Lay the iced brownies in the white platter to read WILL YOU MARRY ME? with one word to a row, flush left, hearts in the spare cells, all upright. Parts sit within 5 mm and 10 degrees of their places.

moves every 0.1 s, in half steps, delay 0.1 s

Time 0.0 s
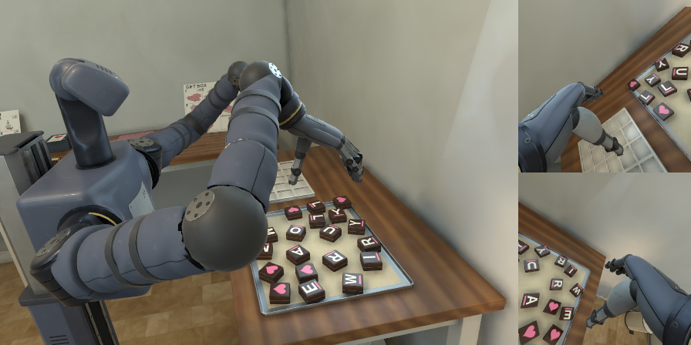C524 R523580418500600500600500506096t515488623i521606624m504606625r487607622l472604602e485557340 L508595524500600500400500494096t515512623i521394624m504394625r488393622l472396602e434592566

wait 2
Li501500500r500511501l500502501
Li502500500m501500500r500542494l502524507
Li502500500m502500500r502563467l506554496
Lr503549448l507560468
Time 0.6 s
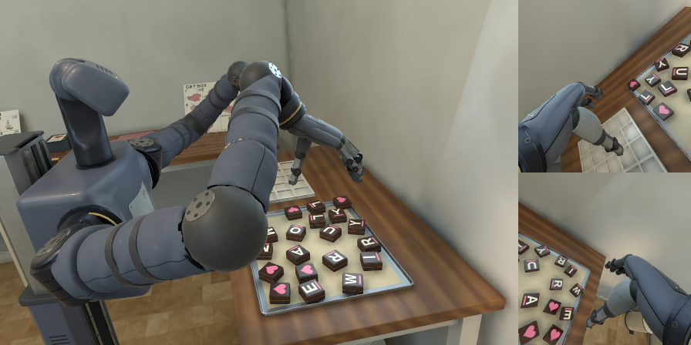C524 R523580418500600500600500506096t515488623i521606624m504606625r487607622l472604602e485557340 L508595524500600500400500494096t515512623i523395624m505394625r487425619l473413608e434592566

Lr502521458l504536455
Ll501510466
Ll500500487
Lr500500498
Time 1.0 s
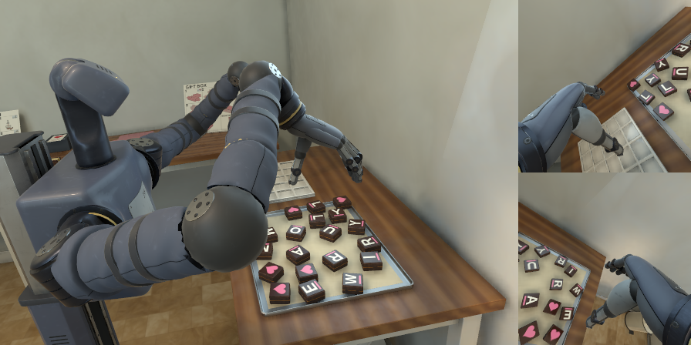C524 R523580418500600500600500506096t515488623i521606624m504606625r487607622l472604602e485557340 L508595524500600500400500494096t515512623i523394624m506394625r490461570l478462564e434592566

R500496500 L500496500r500500498l501500498
R500484500e500486500 L500484500r500500498e500486500
R500470500e500470500 L500470500r500500498e498468500
R498458500e500460500 L498458500l500499499e500460500
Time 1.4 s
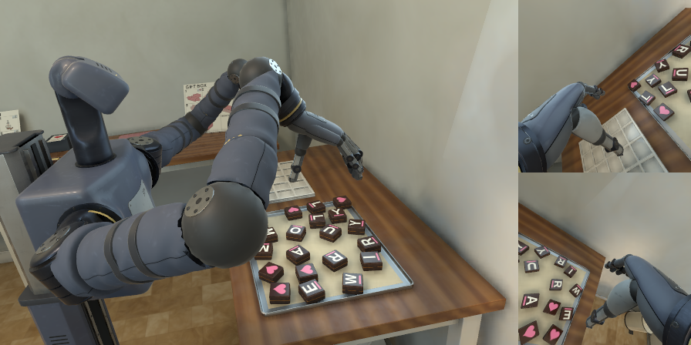C524 R523578418500600500600500506096t515488623i521606624m504606625r487607622l472604602e485556340 L508592524500600500400500494096t515512623i523394624m506394625r490461568l479462561e434591566

R498450500e500454502 L498450500r500499499e507458497
R500450500e500454502 L500450498r500499499l500499499e506458499
R500458500e500458500 L500458498e500458500
R500458500e500458500 L500458500e500458500
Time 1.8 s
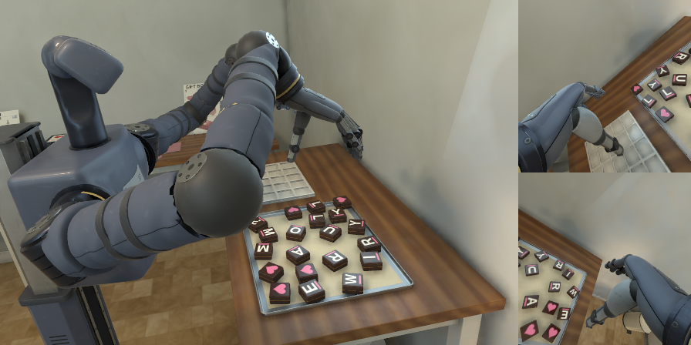C524 R523567418500600500600500506096t515488623i521606624m504606625r487607622l472604602e485546341 L508582524500600500400500494096t515512623i523394624m506394625r490460567l479461560e435582566

R500458498e500458500 L500458500e500458500
R500458500e500458500 L500458500e500458500
R500460500e500460500 L500460500e498458500
R500462500e500460500 L500460500e498460500
